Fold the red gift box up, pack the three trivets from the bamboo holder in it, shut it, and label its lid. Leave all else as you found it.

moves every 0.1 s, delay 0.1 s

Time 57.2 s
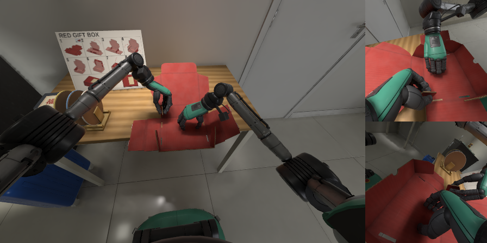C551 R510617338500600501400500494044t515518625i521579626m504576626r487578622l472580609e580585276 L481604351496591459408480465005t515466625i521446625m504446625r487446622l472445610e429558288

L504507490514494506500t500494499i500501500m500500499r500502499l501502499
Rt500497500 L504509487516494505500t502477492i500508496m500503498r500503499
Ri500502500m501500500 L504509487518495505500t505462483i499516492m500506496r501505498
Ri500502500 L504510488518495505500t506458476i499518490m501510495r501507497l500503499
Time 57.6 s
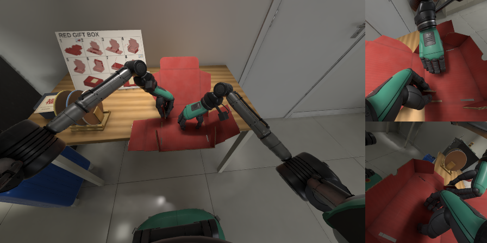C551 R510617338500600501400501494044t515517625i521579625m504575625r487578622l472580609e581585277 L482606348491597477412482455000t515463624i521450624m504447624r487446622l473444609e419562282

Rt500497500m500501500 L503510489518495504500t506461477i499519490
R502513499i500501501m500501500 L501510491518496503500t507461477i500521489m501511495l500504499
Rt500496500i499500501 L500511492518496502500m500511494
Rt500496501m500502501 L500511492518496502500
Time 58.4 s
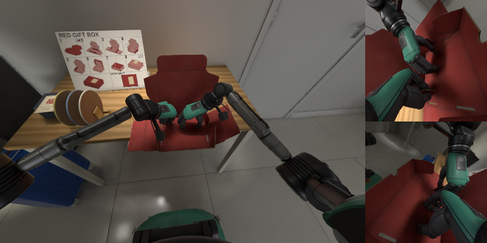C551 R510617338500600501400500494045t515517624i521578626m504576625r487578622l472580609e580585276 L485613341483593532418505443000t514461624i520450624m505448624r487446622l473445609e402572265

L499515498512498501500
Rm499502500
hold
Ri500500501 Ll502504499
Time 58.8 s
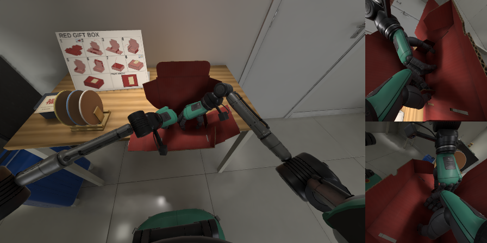C551 R510617338500600501400500494047t515515624i521578626m503578625r487578622l472580609e580585276 L485615341482588543418511443000t514461624i520450624m505448624r487446622l472445609e402575262

Rt500495501i500501500m501501500r500502500l500502500
R506498499499502498500t501489500i500508500m501507500r500507500l500506500
R511476497499504498500t501484500i500513500m500510500r500510500l500510499
R513454497500506500500t500489499i500512499m500508500
R513444497500507501500t499499500i500503500m500503500r500503500l501501500
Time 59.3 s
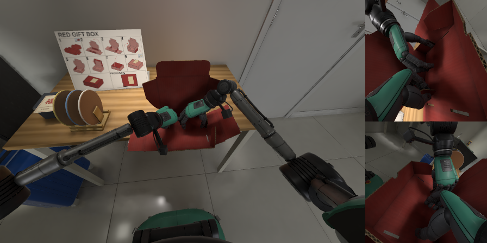C551 R514607336501600500400501499071t516502624i521590626m504587625r487587622l472589609e584583276 L485615341482589543418511443000t514460624i520449624m505448624r487447622l473446609e402575261

R516451495498509503500t499499500i500503500m500505500r500506500l500504499
R521462494496511506500t500493500i500507500m500510500r500511500l500508497
R526477493494512510500t500492500i500508500m500510500l500509496
R527489492492513512500
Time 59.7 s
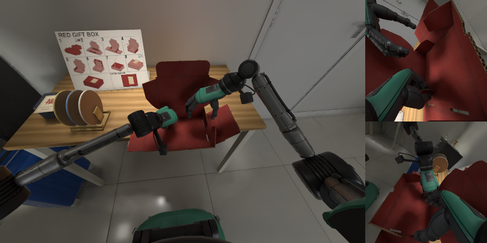C551 R522591334492600497401492514085t515497624i521597625m504596625r487597622l472596606e591581273 L485615341482589543418511443000t514460624i520449624m505448624r487447622l473446609e402575262

R527497492492513512500l500502499e515509471
R526499492492513512500l500499501
R526499492492513512500
R526499492492513512500l500500501
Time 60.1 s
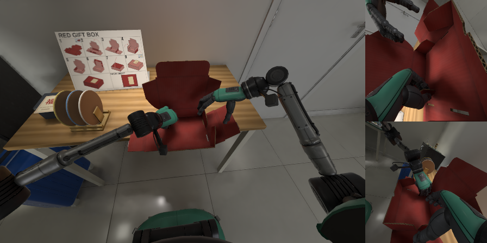C551 R530590330475596490407480531088t515495624i521598626m504598625r487599622l472598606e595584264 L485615341482589543418511443000t514460624i520449624m505448624r487447622l473446609e402575262

R526500492492513512500l500501499
R525500492492512512500
R525499491492512512500
R525499491493513512500
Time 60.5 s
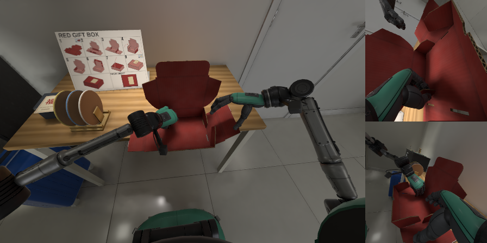C551 R541589326454588486421467552088t515495624i521598626m504598625r487599622l473596607e599588248 L485615341482589543418511443000t514460624i520449624m505448624r487447622l473446609e402575262

R526500491492513512500
R525500491492512512500
R525500491492512512500 Lt507462478
R525500491493513512500
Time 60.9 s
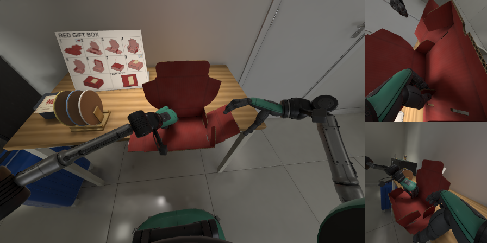C551 R551588322437577487439461569088t515495624i521598626m504598625r487599622l473595607e597591236 L485615341482589543418511443000t514460624i520449624m505448624r487447622l473446609e402575262

R523501491492513513500
R519503492492512513500t500499500i500501500m500501500r500502500l499504498
R515505494492511513500t500498500i500502500m500502500l499505498
R511507496493511513500m500502500
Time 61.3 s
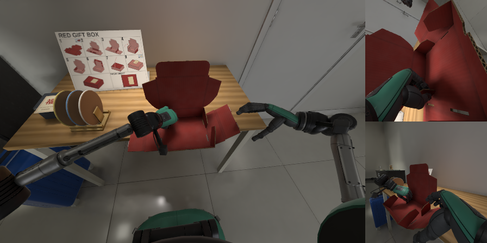C551 R559588319422562493460460582090t515494624i521600625m504599625r487600622l473597606e592594227 L485615341482589543418511443000t515460624i520449624m505448624r487447622l473446609e402575262

R508509497493512513500
R505511497493512514500
R504511497493511514500
R503512498493511514500
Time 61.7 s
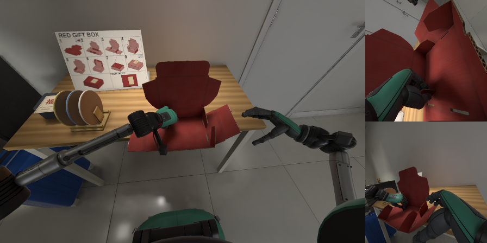C551 R561591318412548500480462590092t515493624i521601626m504600625r487600622l472600605e587596221 L485615341482589543418511443000t515460624i520449624m505448624r487447622l473446609e402575262

R503511498493511514500
R502511498493511514500
R501511498493511514500e482502483
R501512498494511514500e488498481
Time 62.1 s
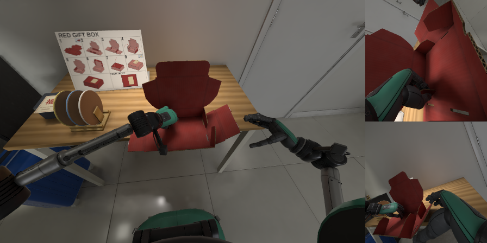C551 R562594318405530511501469595092t515493624i521600626m504600625r487600622l472600605e578599214 L485615341482589543418511443000t515460624i520449624m505448624r487447622l473446609e402575262

R502512497494511514500e492495479
R502512497493511514500e493494479
R496516498493511514500e493494479
R488523498494510513500e493493481
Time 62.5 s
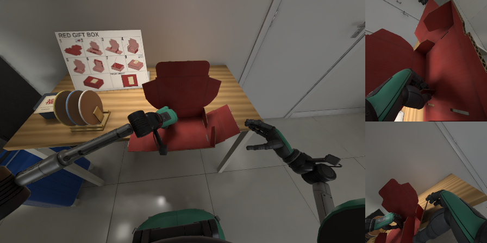C551 R563599317404509526524482595092t515493624i521600626m504600625r487600622l472600605e573596204 L485615341482589543418511443000t515460624i520449624m505448624r487447622l473446609e402575262

R477531499496507509500e496494486
R468537500e501496493
R473529501499501501500e503499498
R487514501
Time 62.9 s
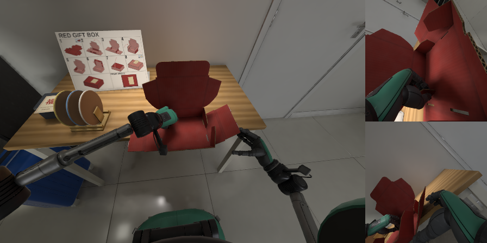C551 R552611317405502532531488594092t515493624i521600626m504600625r487600622l472600605e573595201 L485615341482589543418511443000t515460624i520449624m505448624r487447622l473446609e402575262

hold
R500500500 L497508500
hold
hold
R497498504501499500500t500498500i500503500m500503500r500503500l500502499e505500503 L497508500499499500500
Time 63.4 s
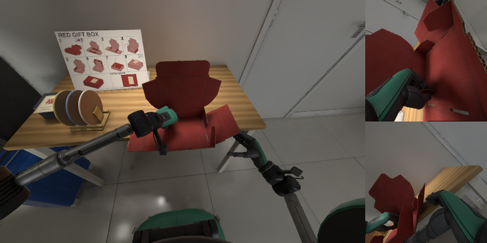C551 R552612317405502532531488594092t515493624i521600626m504600625r487600622l472600605e573595200 L485615341482589543418511443000t515460624i520449624m505448624r487447622l473446609e402575262

R494496506503498500500e507501507
R489494505509498501500e501504509
R485493502516499501500t500498500i500502500m500502500r500502500l500502499e493507510
R482492501519500502500t500497499i500503499m500503500r500504500l500503499e483510511
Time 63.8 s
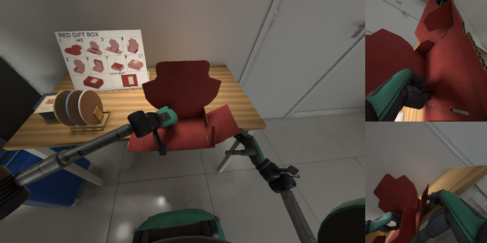C551 R548610318404497530529477593096t515490624i521604625m504603625r487604622l472602603e573596204 L485615341482588543418511443000t515460624i520449624m505448624r487447622l473446609e401575261

R480491501520501503500m500503500e474511513
R474491500519504504500
R470491500516506505500t500505501i500497501m500497500r501497500l500497501
R476494501511503504500t500507501i500495501m500491500r501491500l500496502
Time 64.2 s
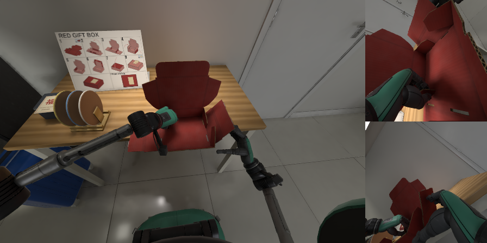C551 R538606319407484532536455582096t515489623i521604625m504605625r487606622l472602604e559600208 L485615341482588543418511443000t515460624i520449624m505448624r487447622l473446609e401575261

R487496502507500501500t500507501m500495500r500490500l500495502
R494497503504498499500t500502501m500495500r500496499
R495497503503497498500t500498501m500497500r500498500 Li499522488m500510495l501504498
R494497504502496498500r500499500
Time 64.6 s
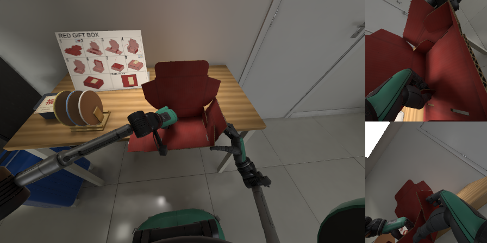C551 R535604319406481530535449578090t515493624i520599626m504598625r488598622l473594607e557602211 L485615341482588543418511443000t515460624i520449624m504448624r487447621l473446609e401575262

R493497504502496498500t500506502r500498500l499503499
R493497504503496497500t500509502m500499500
R493497504503495496500t500507502l499502499
R492497504502494494500
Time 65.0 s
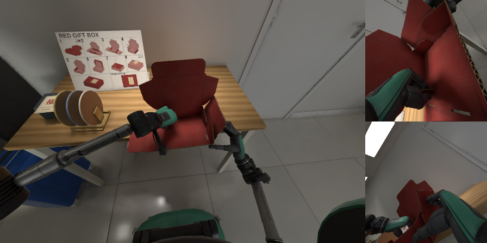C551 R533603320405483525530445577085t516498626i521600626m504596625r488596622l472596607e559602214 L484615341482588543419511443000t515460624i520449625m504449624r487448621l473448608e401575262

R491497505502493492500
R491497505502492491500
R491498504501492490500
R491498503500493487500e527497505 Lt507460476i499521489l500499501
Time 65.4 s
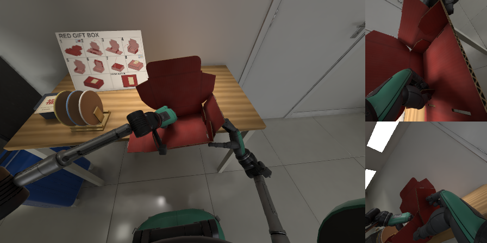C551 R532602321402492517519440578084t516499626i521601626m504596625r488596622l472596606e564603217 L484614342482588543419511443000t515461624i520449625m504449624r488449621l474449608e401575262

R491497503500495484500t499502500i500498501r500499500e530495501
R491497501499498481500t499503500i500497501m500499500e527493496
R492498500499500479500t499504500i501496501e524492492
R491498500499501478500t500505500i501493502m500498500e525490491
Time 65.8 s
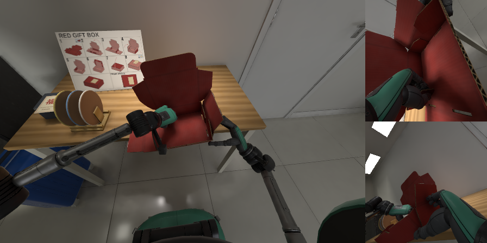C551 R530602322402514516503438578082t515502626i519605624m504595625r488595622l472596606e574600215 L484614342482588543419512443000t514460623i520448625m504449624r488450620l473448609e401575262

R491498500499501478500t500505501i501490503m500498500r500499500l500499501
R490498500499501478500t500506500i502488503m500497500r500498500l500498501
R490499500498501478500t500507500i502487503m500497500
R489499500498501478500t500507500m500497500
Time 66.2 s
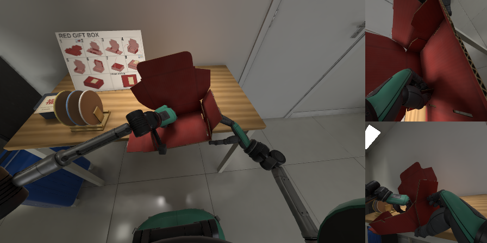C551 R529601322411541520490440579077t515506626i518604624m504592625r488593622l472594607e583595212 L484614342482588544419512442000t514460623i520448625m504449624r488451620l473448609e401575262

R488500500498501477500t500509500i503486503m500497500r500498500
R487501500498500477500t500503500i503489502m500498500l500498501
R486502499498500478500t500495499i504495501m500501500r500498500
R486501499499500479500t500495499i504501500m500499500r500497500l500497501
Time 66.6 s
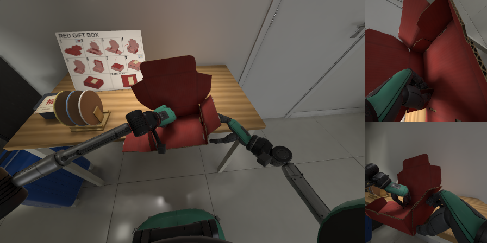C551 R527602321427564523478446581063t515511626i517587627m504590625r488592622l472593608e598587213 L483614342481588543419511442000t513460623i519447625m504449624r488451620l473448609e401575261

R489499500500501480500t500499499i504504499
R491499500500501481500t500503500i504504500m500497500r500498500l500498501
R490501501499502481500t500506499i504503499m500496499r500497500l500498501
R490501501499503481500t500507499i503501499m500495499r500496500l501497501 L502512498
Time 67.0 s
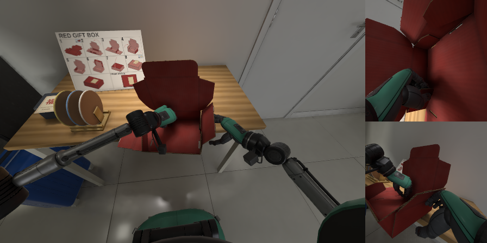C551 R526603321447581526468452582059t515511625i518583627m504587625r488589622l472590609e599587216 L483614342481588544419511442000t513460623i519447625m504449624r488451620l473448609e401575262

R490501501499503481500t500508499i503501499m500495500r500495500l501496500
R491501501499502481500t500513498i503497499m500492500r500495500l500495500
R491501501499502480500t499496500i502502500m500498501r500497500l499499499
R491501501499502480500i503504499l500499500
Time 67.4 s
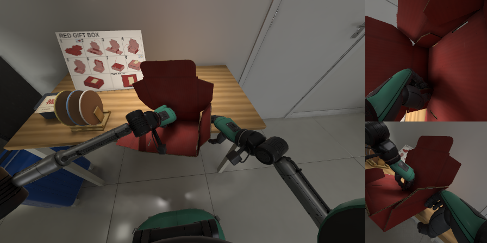C551 R525604321469591528462461584041t515521624i518576625m504580625r488583622l472585609e592593219 L483614342481588544419512442000t513460623i519447625m504449624r488451620l473448609e401575262

R491501501499502481500
R492500501499501487500t500496500i504508500
R494500502i504508500 Lt508461477r500503499l500501500
Ri505508500
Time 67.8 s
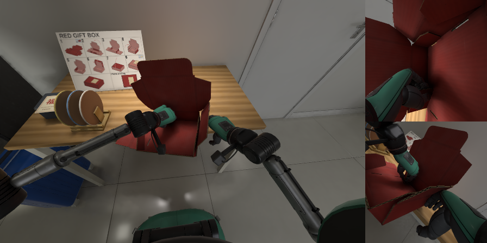C551 R525604321485595529460467586053t514512625i519580625m504582625r488583622l473584609e589595223 L483613342482588545419513442000t513460623i519447625m504449624r488452620l473448609e401575261

hold
Ri506507500
Lr501504498l500501500
hold
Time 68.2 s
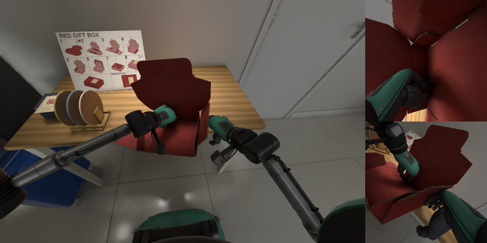C551 R525604321485595529460467586055t515512625i521582626m504582625r488583622l473584609e589595223 L483613342481587545419512442000t512460623i519447625m504449624r487452621l473449609e401575261

Ri505506499
Re493504504
Re482509499
R494500501e472513495
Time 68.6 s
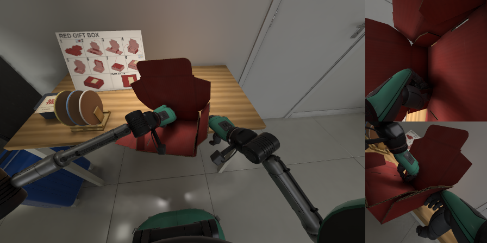C551 R525604321485595529460467586054t515512625i521581625m504582625r488583622l473584609e586597222 L483613342482587545419513442000t512460623i519447625m504449624r488452621l473450609e400575261

Re467513494
Re466512494
R494501502e475508498
R494501502e488504502
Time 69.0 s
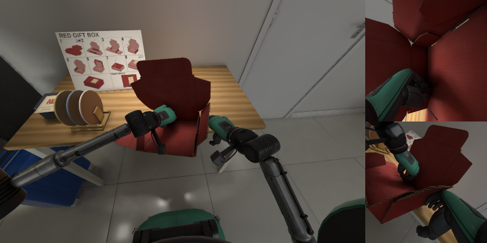C551 R525604321485595529460467586054t515512625i522581625m504582625r488583622l473584609e574600217 L483613342482587545419513442000t512460623i519447625m504449624r488452621l473450609e401575261

Ri504507500
hold
hold
R501501501
R509502499t500503500i501501500m500497500r500497500l500498500
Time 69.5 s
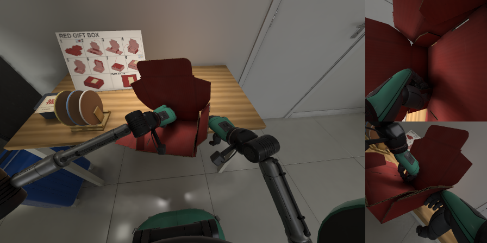C551 R526604321485595529460468586055t515512625i522582626m504582625r488583622l473584609e574600216 L483613342482587545419513443000t512460623i519447625m504449624r488452621l473450609e401575261

R515502499500496499500t501505500i499498500m500498500r500496500l500496500
R518500498502493501500t501519497i498490499m500495499
R517500498503489503500t503534491i499481497m500490498
R514500498504485504500t503535489i499480496m500488497
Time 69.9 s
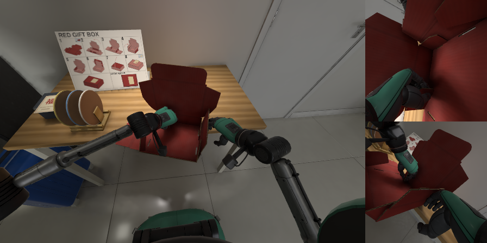C551 R532605319481594529452466581028t516531622i521572625m504576625r488579622l473580609e583596213 L484615341481588544419511443000t513459623i520447625m504449624r487451621l473450609e401575261

R512501499505483505500t499485503i500506501m500502501
R512501500505482506500t498472507i501517503
R512501500505482506500i501519502
R512500500505483506500i501511500e521486506
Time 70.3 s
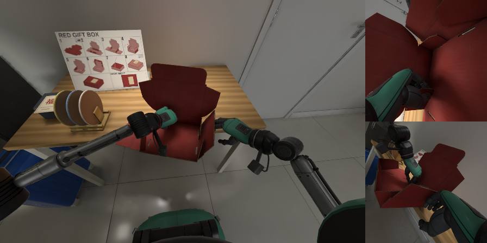C551 R535605318469591529438458566040t515521624i521577626m504577625r488579622l473580609e595590213 L484615341481588543419511443000t513459623i520447625m504449624r487451621l473450609e402575261

R511501499504483506500
R510501499504483507500
R510500500504482507500i500499500
R510500500505482506500i500497500
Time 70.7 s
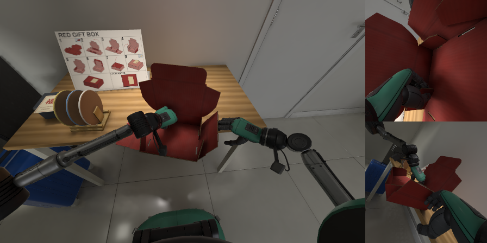C551 R540605318453585525428447544050t515516625i521584625m504578626r488579622l473580609e601586218 L484615341481588543419511443000t513459623i520447625m504449624r487451621l473450609e401575261

R511500500505482506500i500494500
R513500500504482506500i500495500
R522497500503481504500
R531492499501482502500t500503500i500498500m500497500r500497500l500498500
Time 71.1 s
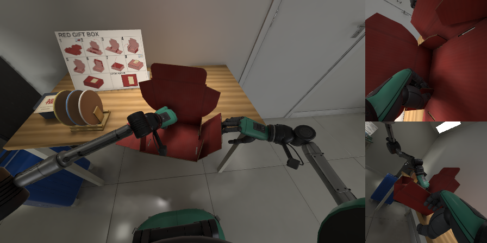C551 R544605317442580518424440524047t515516625i521579625m504578626r488579622l473580609e601587223 L484615341481588543419511443000t513459623i520447625m504449624r487451621l473450609e402575261

R532481499499485496500t500504500m500499500l500497500
R525473499498489490500t501515498i499493499m500496499
R514467500498494484500t502525494i499486498m500493498
R503465500497498482500t499500500i500496500m500497500r500497500l500497500e525469514
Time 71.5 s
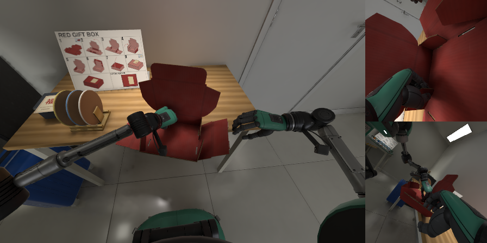C551 R556595316449586506414449508027t516530623i521571625m504573625r488576622l473578609e610579234 L484615341481588543419511443000t513459623i520447625m504449624r487451621l473450609e401575261

R491466502497500481500t499491502
R479471504497501481500
R463482507498502484500
R450492509499502488500
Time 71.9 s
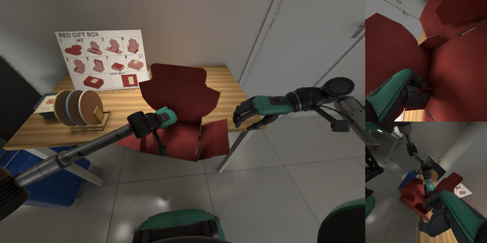C551 R549584317474596503404474511035t515522625i521572625m504572625r488573622l473575609e618566244 L484615341481588543419511443000t513459623i520447625m504449624r487451621l473450609e401575261

R444498510499502490500
R443499510499502491500e481507548 Lt507462478r501506497l501501500
R441500510499503491500e467520550 Le500499501
R443500508499502492500
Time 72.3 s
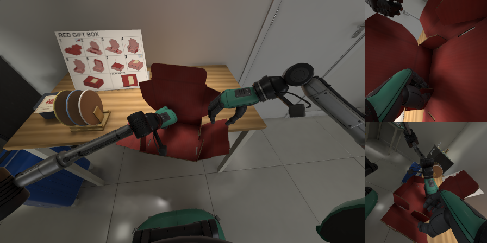C551 R530584320487599501402487513036t515521625i521572625m504572625r488573622l473575609e616563258 L484615341481588543419511443000t513459623i520447625m504449624r487451621l473450609e402575261

R462499505500501495500
R484499502
hold
hold
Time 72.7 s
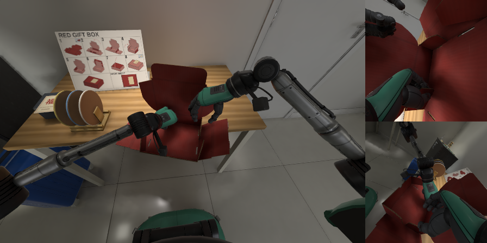C551 R518584322494600501401494515036t515521625i521572625m504572625r488573622l473575609e605569271 L484616341481588543419511443000t513459623i520447625m504449624r487451621l474450609e401575262

R494506502502508501500t500504500i500498500m500497500r500497500l500498500
R489511503503515501500t500505500i500496500m500495500r500495500l500496500
R486513503503519501500t500502500i500498500m500498500l500495500
R486512502503519501500t501511497i500495499m500498499l500497500 Lr502507497l499501499
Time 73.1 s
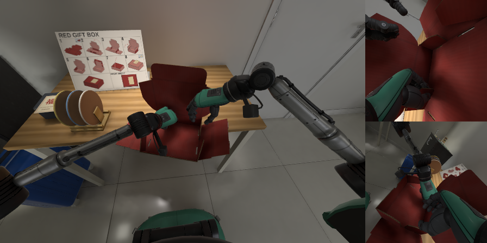C551 R515587323493600505405492532028t515525625i521569625m504569625r488569622l473571609e605570269 L484616341481588543419511443000t513459623i520447625m504449624r487451621l474450609e401575262

R486512502504519501500t500501500i500499500m500499500
R486512502504519502500t500507499i500497500m500498500r500496500l500496500
R487514503504519502500t501516495i500492498m500495499
R489517503505519501500t500501500i500497500m500496500
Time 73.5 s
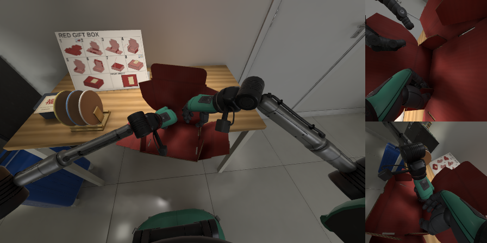C551 R509592324493599512418487555016t516535623i521565625m504566625r488565622l472567609e602575267 L484616341481588543419511443000t513459623i520447625m504449624r488451621l472450608e401575262

R493521503506518501500t500505499i500497500m500498500
R496524503507518502500t501515494i499491497m500495498
R498528503507518502500t500496501i500501500m500500501
R498529504507518501500t499489503i500503501m500500501 Ll501500500
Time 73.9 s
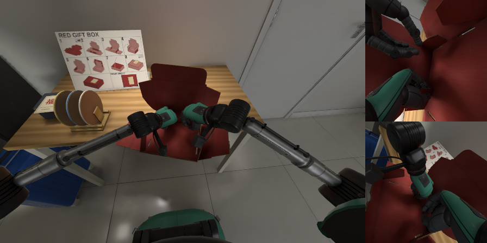C551 R507601326495597522435480573000t516545620i521558623m504562624r488564622l472566609e599583262 L484616341481588543419511443000t513459623i520447625m504449624r488451621l472450608e401575262

R499530505507517501500
R500529507506515501500i500502501
R502524511504509500500 L500504500
R502517514 L500502500
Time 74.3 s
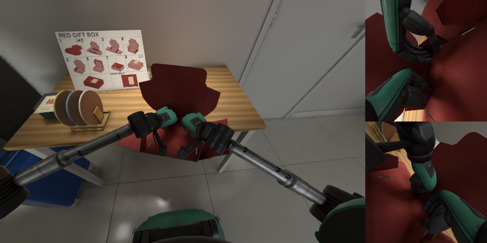C551 R506611328498595530451473583017t515530624i521563625m504563625r488564622l472566609e595589256 L484616341481588543419511443000t513459623i520447625m504449624r488451621l473450609e401575262

R504509515501499500500 L500500500
R505503515500496500500 L499498501499499500500
R506500516500494500500 L498498502
R506499517500492500500 L497498503500498500500
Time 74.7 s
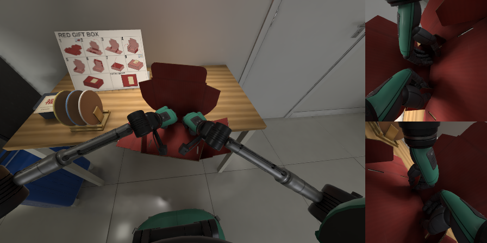C551 R508614335497595531448472581018t515530624i521564625m504563625r488564622l473566609e595588257 L484615341481589542419510442000t514459623i520447626m504448624r488451622l473450609e401574262

R507499518500491500500 L497499503
R507499518500491500500 L497499502500499499500
R507499517500491501500 L498499502500499499500
R506499517500491501500 L497499502
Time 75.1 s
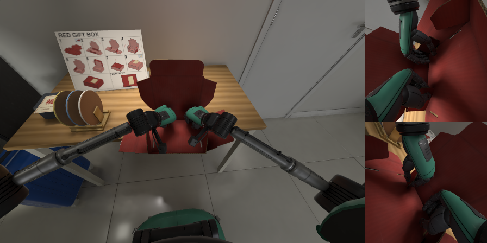C551 R510614341494595530439473574018t515530624i521564625m504563625r488564622l473566609e598584260 L483614342481589542420510441000t514459623i520446626m504448624r488451622l473450609e401574262

R507499517500491500500 L498499502500498500500t505463478i499524487r501507496l501501500
R506500515500490500500t500497500i500503500m500503500r500503500l500503500 L497499502
R503500508498487498500t500491500i500509500m500509500r500508500l500509500
R499499501496484497500r500508500
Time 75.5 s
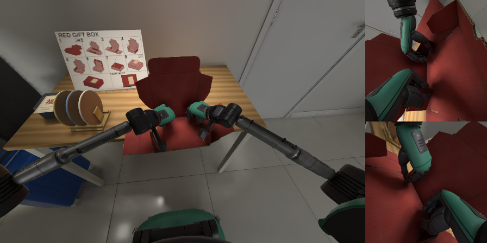C551 R512614348490596528427474563025t515527624i521567625m504567625r488568622l473570610e601577266 L482614342480589541421510439000t514459623i521446626m504448624r488451622l473450609e401574262

R497498496495483496500
R497498495495483495500
R497499495495483495500
R497499495495483495500
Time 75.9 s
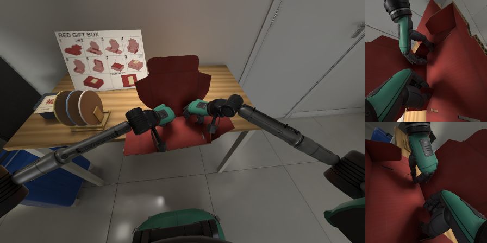C551 R512614346491598519412483545036t515521624i521573625m504572625r488573622l473575609e601572273 L482614343480589541421510439000t514459623i521446626m504448624r488451622l474450609e401574262

R496499494495482495500
R496498495495482495500
R496499495494482496500
R497499495494483496500
